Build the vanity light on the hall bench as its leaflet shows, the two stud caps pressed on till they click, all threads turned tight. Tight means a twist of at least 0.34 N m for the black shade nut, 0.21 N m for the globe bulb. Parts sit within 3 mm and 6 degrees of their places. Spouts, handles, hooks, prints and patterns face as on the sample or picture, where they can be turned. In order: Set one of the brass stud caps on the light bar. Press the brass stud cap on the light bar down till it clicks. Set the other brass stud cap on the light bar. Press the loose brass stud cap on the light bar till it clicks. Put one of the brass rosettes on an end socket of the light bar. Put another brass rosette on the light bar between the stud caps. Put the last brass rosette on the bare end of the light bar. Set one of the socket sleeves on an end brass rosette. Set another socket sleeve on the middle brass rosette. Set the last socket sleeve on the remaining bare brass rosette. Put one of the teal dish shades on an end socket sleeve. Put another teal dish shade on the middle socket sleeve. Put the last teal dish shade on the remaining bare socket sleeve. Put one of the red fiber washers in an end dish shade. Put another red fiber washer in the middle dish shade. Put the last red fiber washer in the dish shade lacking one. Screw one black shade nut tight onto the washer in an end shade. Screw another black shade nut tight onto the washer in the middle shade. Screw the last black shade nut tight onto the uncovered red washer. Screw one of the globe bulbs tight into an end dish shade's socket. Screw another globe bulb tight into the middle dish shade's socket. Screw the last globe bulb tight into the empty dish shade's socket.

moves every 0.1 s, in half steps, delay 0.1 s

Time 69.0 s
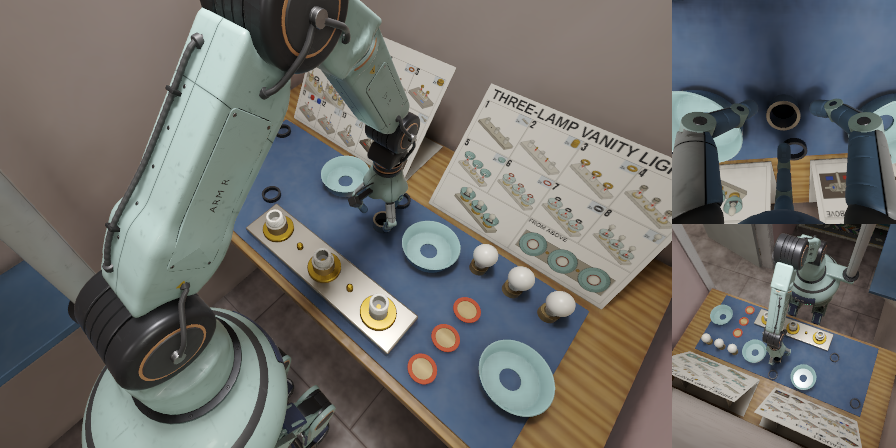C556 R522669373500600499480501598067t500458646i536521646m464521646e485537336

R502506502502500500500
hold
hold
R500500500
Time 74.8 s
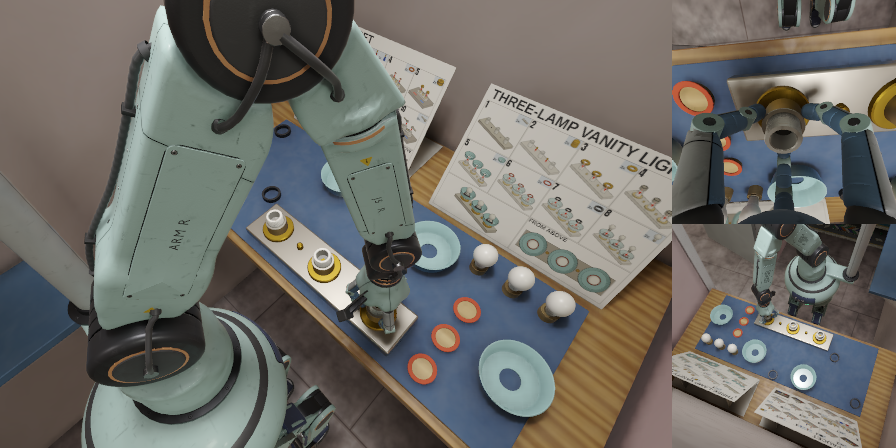C556 R514666314500600500480500598051t500466646i529516646m471516646e482521307

R515420519500498500500t500465500i531519500m469518500
R538432544500496500500t500466500i531518500m469518500
R558458569500494500500t500478500i521512499m478513499
R570480582500494500500t500490500
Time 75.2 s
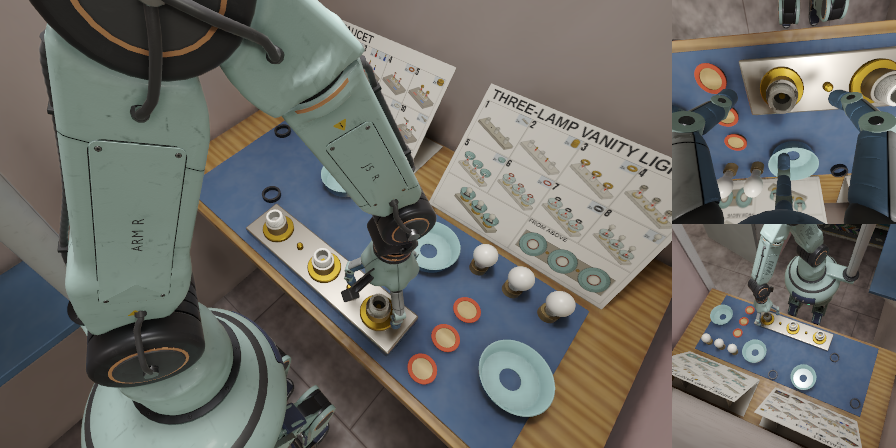C556 R520651321500600500479500598134t500424647i565537648m436537647e474517306

R572492584500494500500t500497500
R572498584
R570504584502496500500
R568516584502496500500
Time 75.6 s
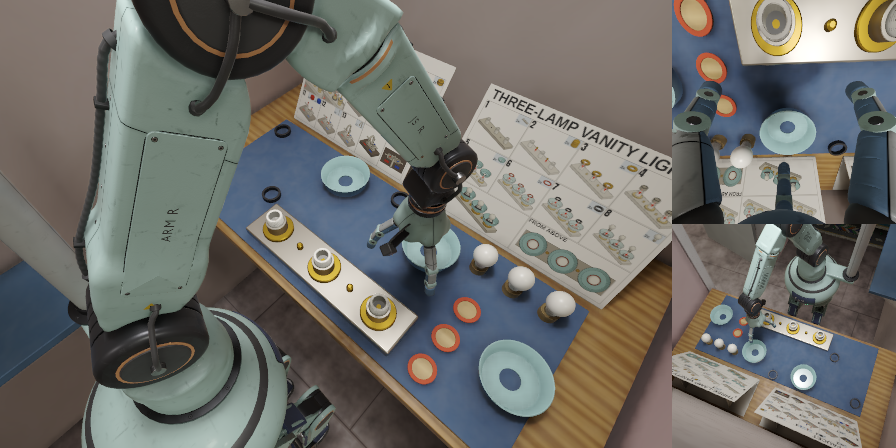C556 R535649339500600499475501597142t500418647i571541647m429541646e484524314

R564530577502496500500
R545558554
R525580527
R510572509
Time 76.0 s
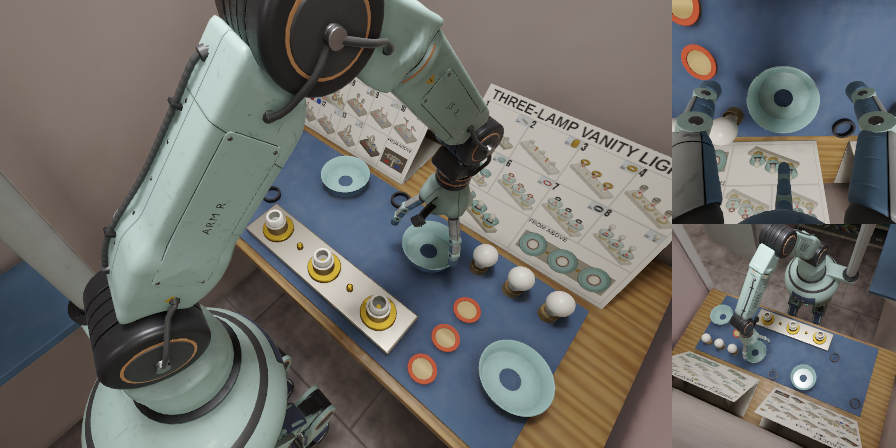C556 R546656352499600500473500596142t500418647i571541647m429541646e492533321

R502552502
R498524500
R498508500500500498500
hold
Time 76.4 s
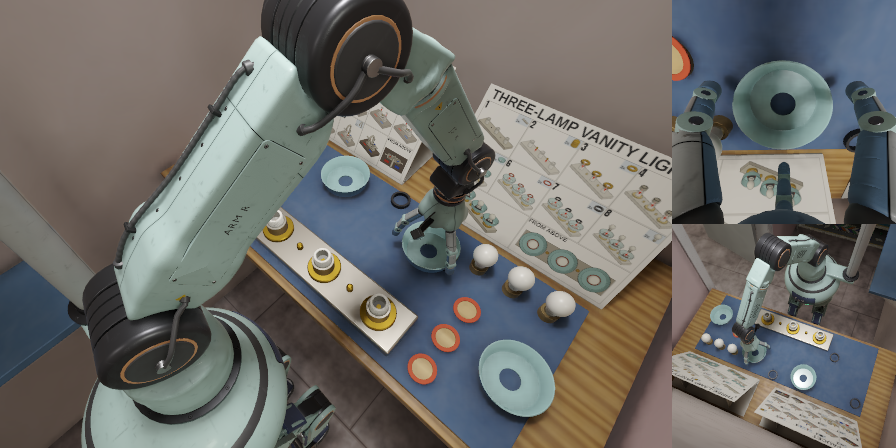C556 R548668354500600500473500596142t500418647i571541647m429541646e498540325

hold
hold
R500526496t500512500i490494500m511494500
R500548494
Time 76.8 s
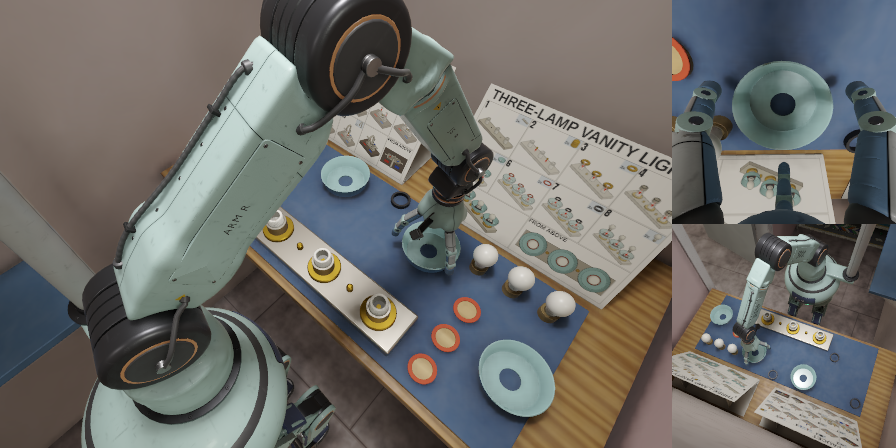C556 R547670353500600500473500596142t500420647i568539647m431540647e498541325

R502542496t500510499i491495500m510494500
R502520500i501501500m499500500
Rt500497501i497498502m503498502
Rt500500502i491495502m508496502
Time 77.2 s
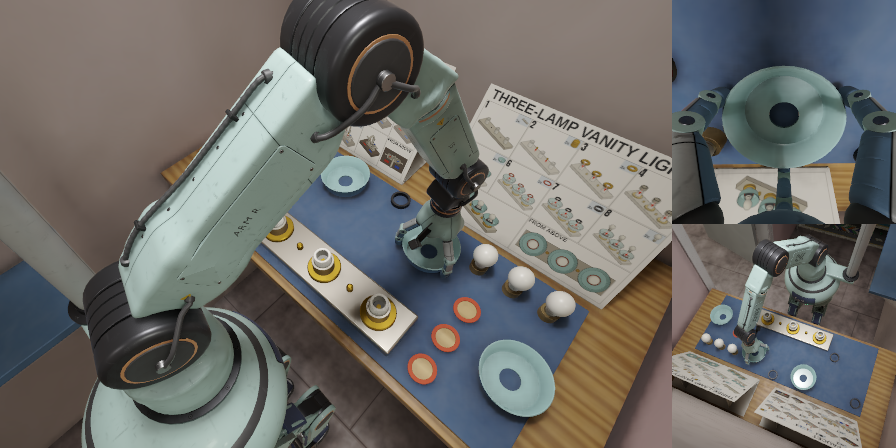C556 R548676353500600500473500596127t500429647i563536647m438535647e501545327

Rt500507502i486492502m514492502
Ri487493501
Rt500508501
Rm511494501
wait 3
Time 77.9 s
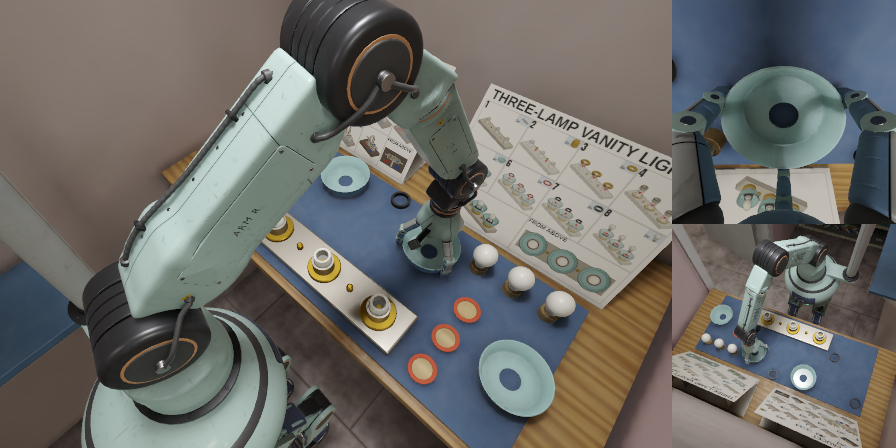C556 R548676353500600500473500596121t500429648i559534647m442533647e501545327

R500482500t500513501i483490501m518491501
R500460500t500515502i479488501m521489501
R498432500
R490414501t500513502i481489502m518489501
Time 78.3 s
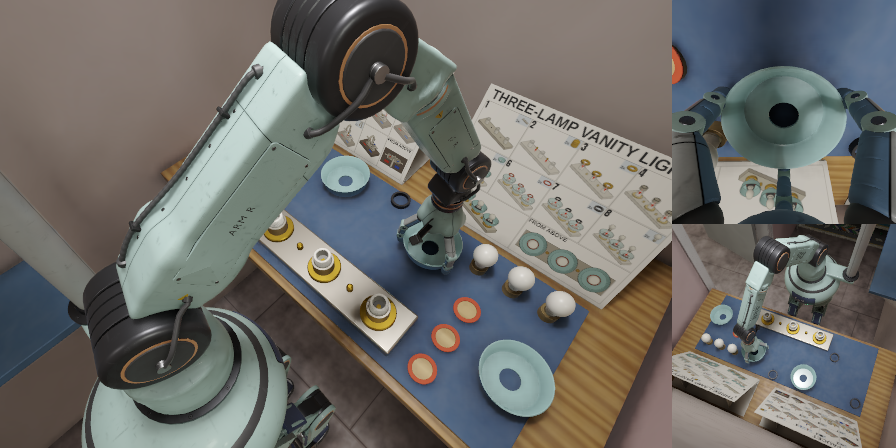C556 R548668353500600500473500596120t500430647i558534647m443533647e497540325

R460422506t500511502i483490502m517490502
R427444512t500510502i485491502m515491502
R407466517t500509502i486491502m514492502
R399478517i487492502m513493502
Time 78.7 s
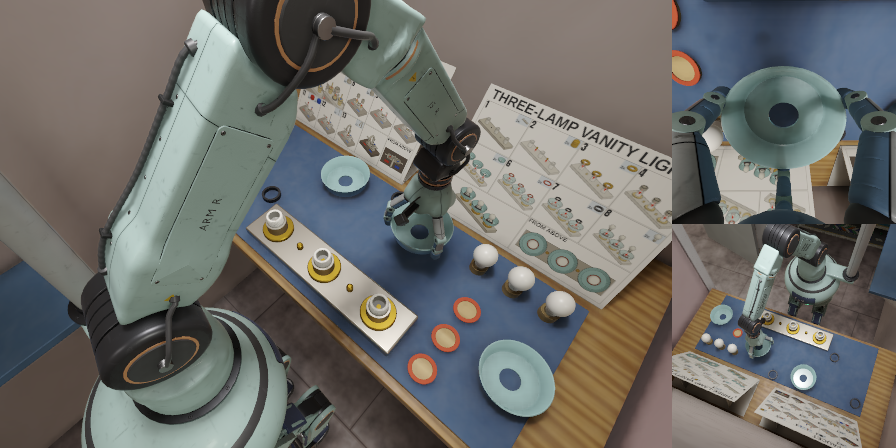C556 R534655355501600500473500596121t500429647i558534647m442533647e485528322

R397484517
R399488517
R401490517t500511502i486491502m515492502
R397490517i485491502
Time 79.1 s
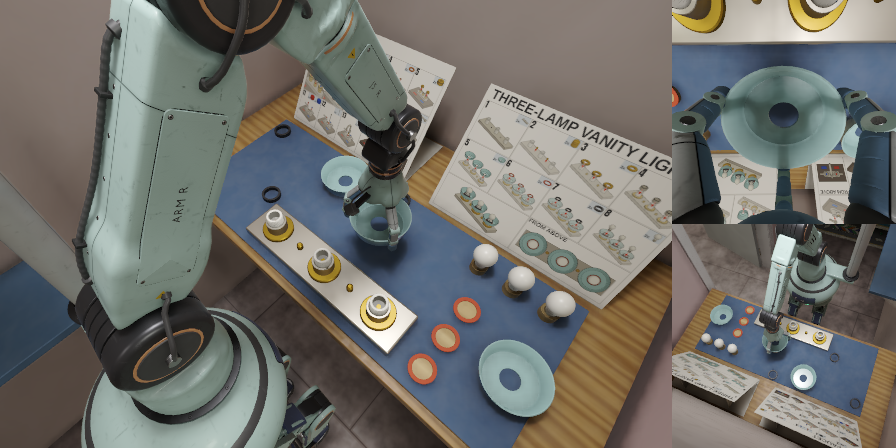C556 R512652359501600500473500596121t500429648i559534647m442533647e473522321

R397490517t500512502i484490502m516491501
R399490517i483490502
R399492517t500513502m517490501
R399492519m516490501
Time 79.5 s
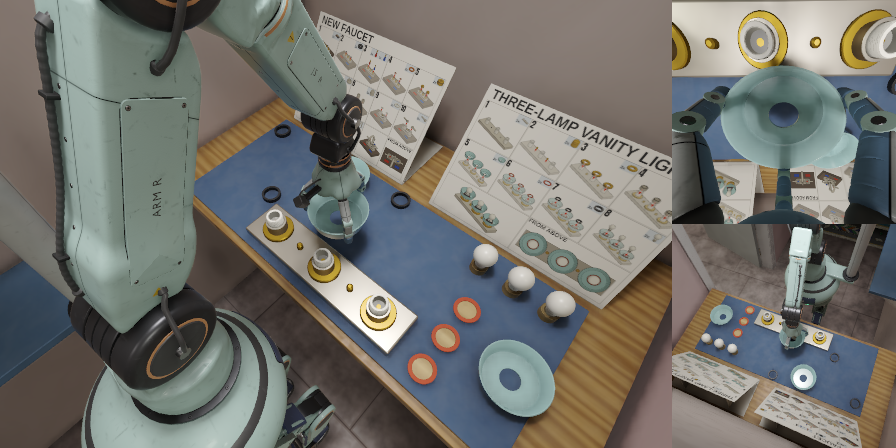C556 R490650363501600500473500596120t500429648i559533647m443533647e463517320

R399492519t500512502
R399494517
R399500517t500511502i484490502m515491502
R405506515
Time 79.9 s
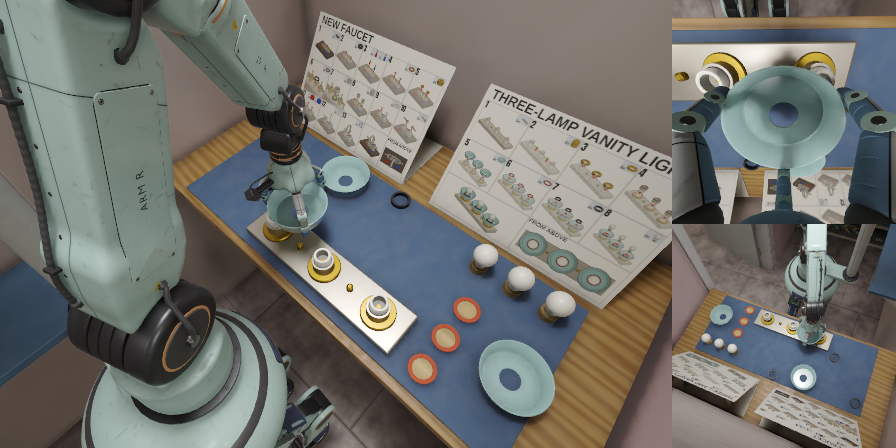C556 R468650367501600500473500596120t500429648i559533647m443533647e454515319

R433516513
R464522508
R486516503
hold
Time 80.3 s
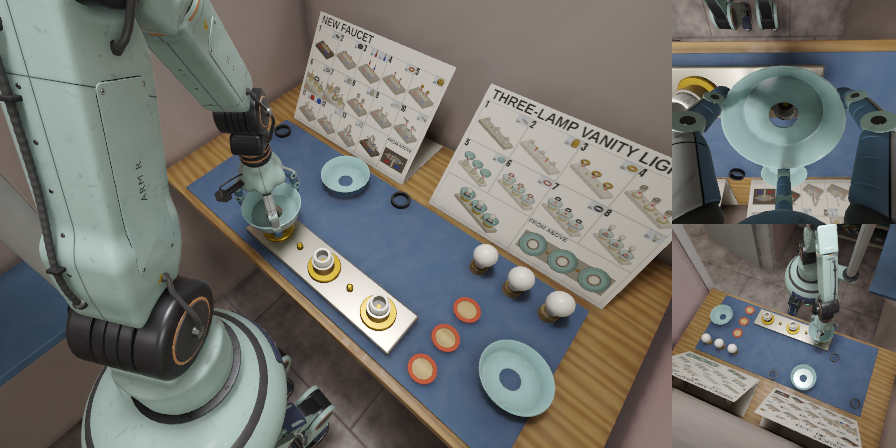C556 R458653369500600500473500596121t500429648i559533647m442533647e452516323

R500500500t500512502i483490502m516490501
hold
hold
R500506502
R500512502
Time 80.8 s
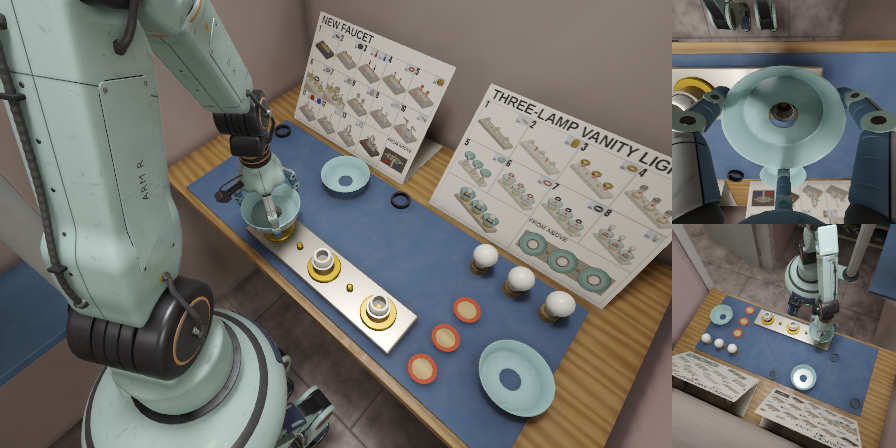C556 R458653369500600501473499596120t500429648i559533647m443533647e452517324

R500516500t500511501i484490502m515491501
R500516500
R500520500
R500522500t500510502i485491502m513492501
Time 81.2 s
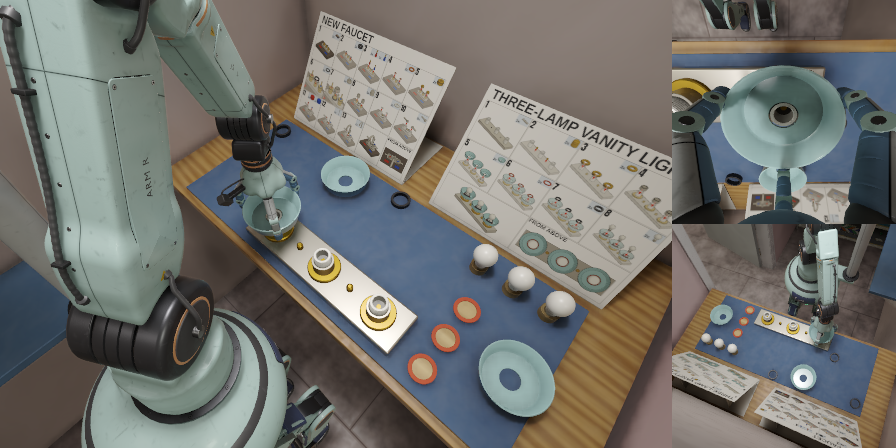C556 R458657369500600500473500596120t500429647i559533647m443533647e453519328

R500518500t500509502i486492502m512492501
R500512500i487493502m511493501
R500504500t500508502i488493502
Rm510494502
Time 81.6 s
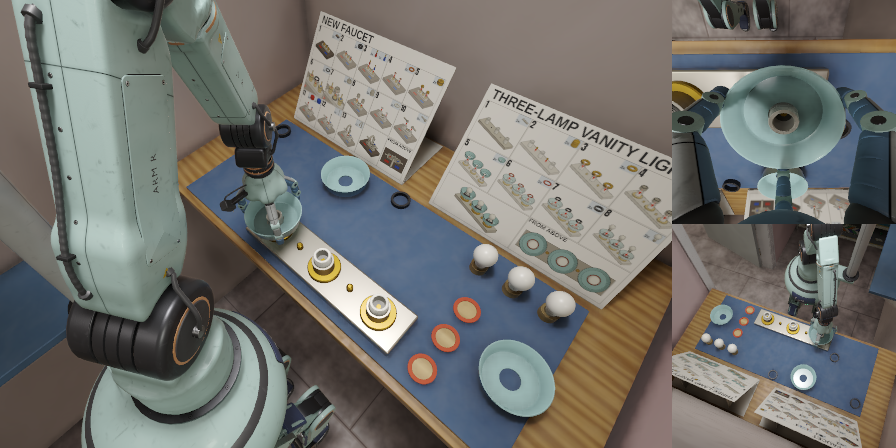C556 R458661369500600500473500596121t500429647i559533647m442532647e454520330

Ri489493502
hold
R500500500t500508501i491494501m509495501
Rt500502501i497498501m503498501
Rt500499500i501500500m499500500
Rt500497500i503501500m497502500
Rt500495500i504502500m496503500
Rt500490499i511507499m488508499
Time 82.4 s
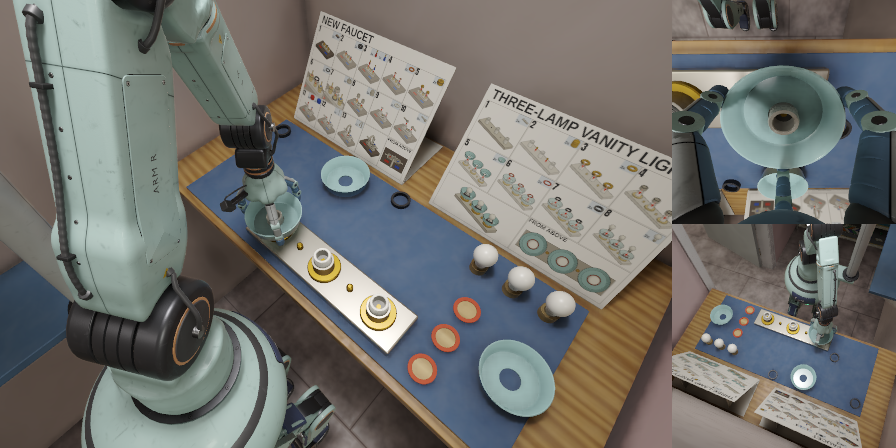C556 R458661369500600500473500596127t500425647i561534647m439534647e454520330

Rm490507499
Rt500496500i506504500
Rm499501500
Rt500501500
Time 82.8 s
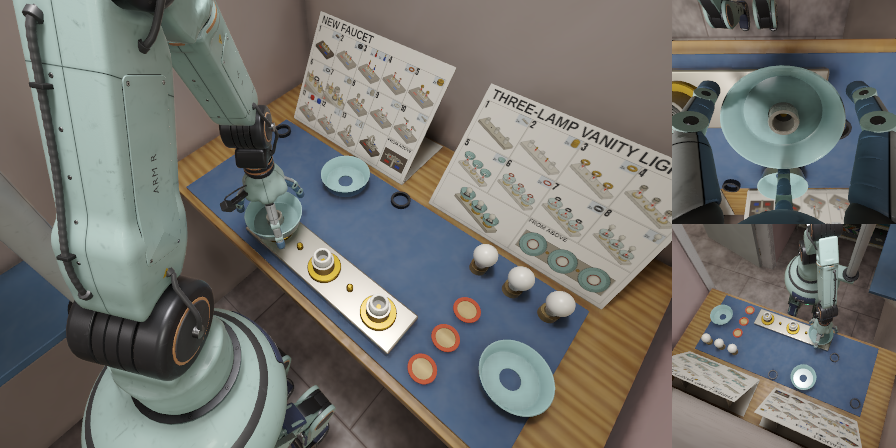C556 R458661369500600500473499596142t500417647i572541647m429541646e454520330

R500498500t500501500
R500482500
R502464502
R513440515
R529428530
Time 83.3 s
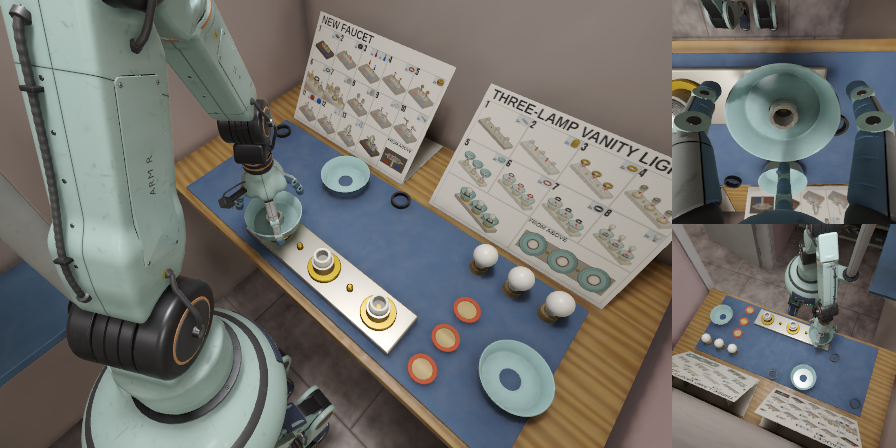C556 R458655369500600501473499596142t500418647i571541647m429541647e453517324

R551444551
R568474570
R578496582
R578510580
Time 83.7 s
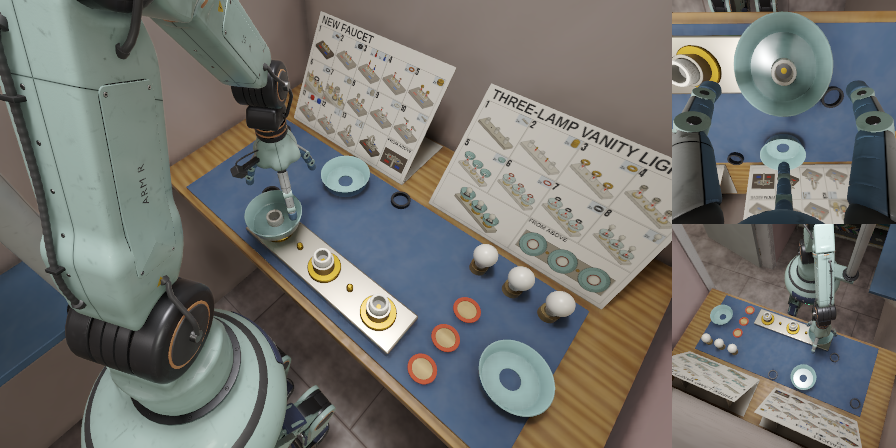C556 R470645381499600500473500596142t500418647i571541647m429541647e457519327

R578518576
R578524576500500498500
R574534576
R568546572
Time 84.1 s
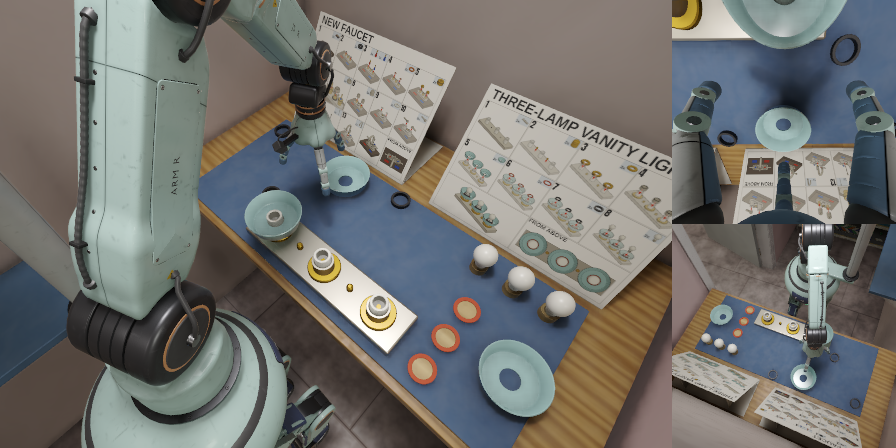C556 R487649398499600499473500596142t500418647i571541647m429541647e465530340

R559564561
R546574546
R529566528
R511548511
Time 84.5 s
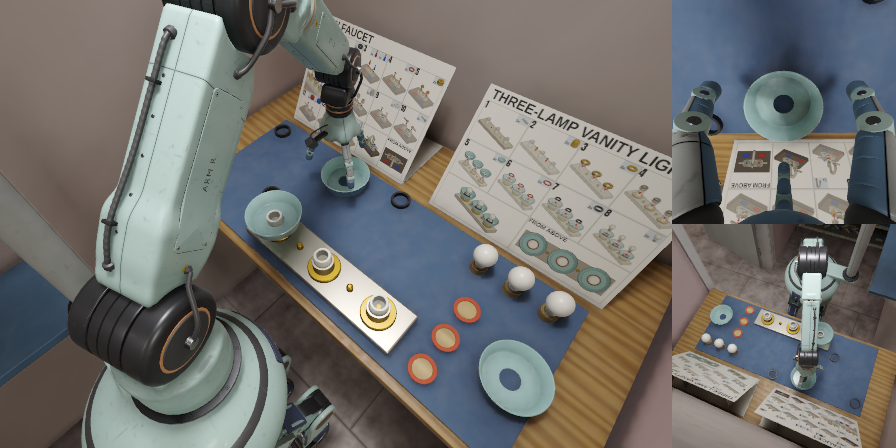C556 R499663410500600499473501596142t500418647i571541647m429541647e473544352

R500526502
hold
hold
R500500500
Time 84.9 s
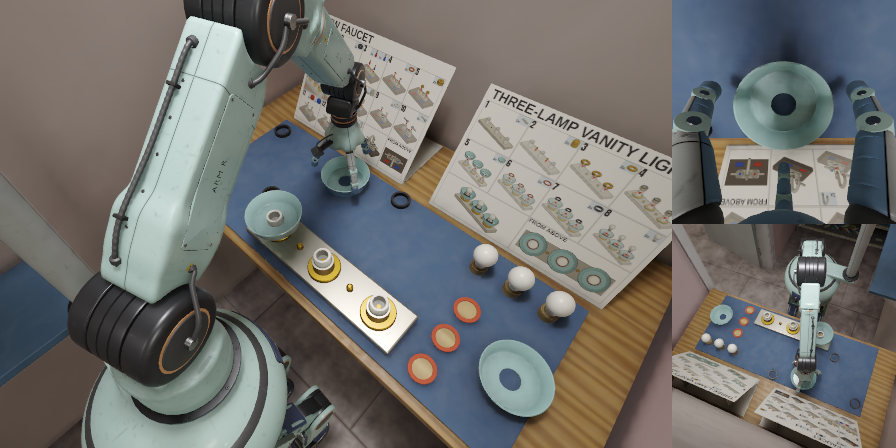C556 R500668411500600500473500596142t500418647i571541647m429541647e473546353

hold
hold
R500526500t500512500i489494500m510494500
R500550498
R502544498t500511499m509495499
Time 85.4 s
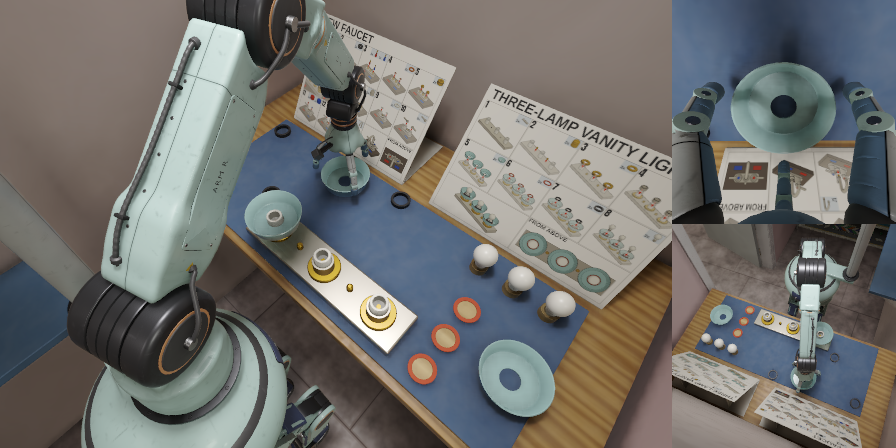C556 R500673410500600500473500596129t500427647i562536648m437536647e474549355

R500520500t500498500i501501500m500500501
R500506500t500500502i497498502m504498502
Rt500507502i489494502m512493502
Rt500510502i488493502
